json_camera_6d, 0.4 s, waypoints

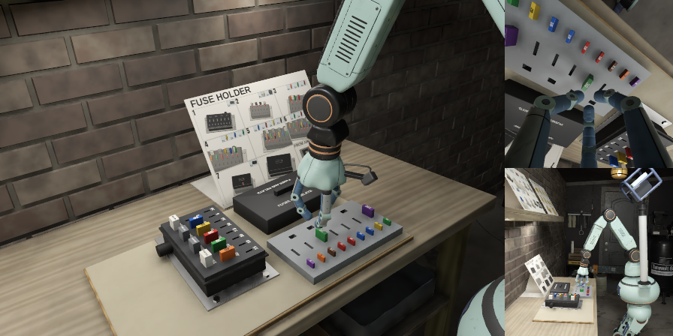R 133 100 830, -1 86 52, -79 31 -52, 18, tips 0 -17 146, 15 9 146, -15 8 146. Base. Camera 555, -6 -89 -44
{"arm": {"position": [0.133, 0.100, 0.830], "rotation": [0.610, 0.413, -0.676, -0.792, 0.312, -0.525], "gripper": 0.018, "thumb": [0.000, -0.017, 0.146], "index": [0.015, 0.009, 0.146], "middle": [-0.015, 0.008, 0.146]}, "base": [0.000, 0.000, 0.000]}

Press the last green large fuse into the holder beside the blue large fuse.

{"arm": {"position": [0.141, 0.114, 0.835], "rotation": [0.572, 0.423, -0.703, -0.820, 0.301, -0.487], "gripper": 0.019, "thumb": [0.000, -0.016, 0.146], "index": [0.015, 0.009, 0.146], "middle": [-0.014, 0.008, 0.146]}, "base": [0.000, 0.000, 0.000]}
